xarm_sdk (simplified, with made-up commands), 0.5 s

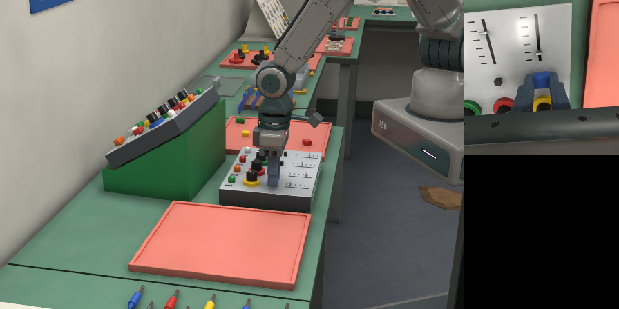R 495 41 838, 0 0 -100, 50 87 -1, 19. Base. Camera 979 1271 1420, -28 -89 -37, -95 30 0
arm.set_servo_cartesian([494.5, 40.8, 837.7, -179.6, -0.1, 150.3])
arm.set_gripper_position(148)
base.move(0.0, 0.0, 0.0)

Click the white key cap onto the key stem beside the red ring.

arm.set_servo_cartesian([493.9, 38.7, 843.0, -179.7, 0.0, 150.2])
arm.set_gripper_position(233)
base.move(-0.2, 0.0, 0.0)
